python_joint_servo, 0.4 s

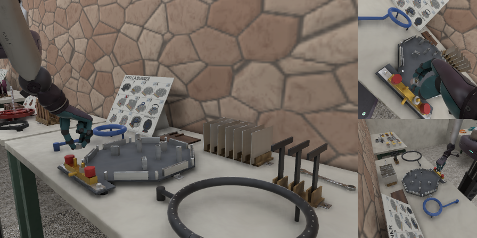R joints 91 79 16 125 -74 -17 -47, 223 -128 930, 1 0 -100, 84 54 1, 15, tips 15 33 123, 23 64 125, 6 63 125, -10 42 56, -22 41 51. Torso joints 961. Base. Camera 157 -1024 1189, 41 89 -22, 91 -42 -2
arm.servo_j([1.597, 1.372, 0.281, 2.188, -1.298, -0.303, -0.824])
arm.gripper.move(0.015)
arm.move_thumb(0.015, 0.033, 0.123)
arm.move_index(0.023, 0.064, 0.125)
arm.move_middle(0.006, 0.063, 0.125)
arm.move_ring(-0.010, 0.042, 0.056)
arm.move_little(-0.022, 0.041, 0.051)
torso.move(0.961)
base.move(0.000, 0.000, 0.000)

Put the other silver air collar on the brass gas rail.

arm.servo_j([1.605, 1.421, 0.240, 2.130, -1.400, -0.319, -0.766])
arm.gripper.move(0.000)
arm.move_thumb(0.017, 0.046, 0.119)
arm.move_index(0.022, 0.056, 0.122)
arm.move_middle(0.006, 0.059, 0.123)
arm.move_ring(-0.011, 0.042, 0.056)
arm.move_little(-0.021, 0.041, 0.052)
